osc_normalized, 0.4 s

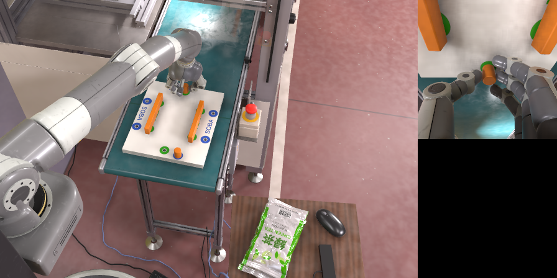R 836 -77 55, 23 10 -97, -11 99 8, 23, tips 0 -21 175, 30 17 176, 0 25 179, -30 17 176. Base. Camera -275 -526 1326, 57 19 -80, 32 -95 1

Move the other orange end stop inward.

[-0.209, -0.055, 0.264, 0.000, 0.013, 0.000, 0.35, 0.000, -0.090, 0.007, 0.000, 0.098, 0.012, 0.000, 0.059, -0.005, 0.000, 0.098, 0.012, 0.000, 0.000, 0.000]
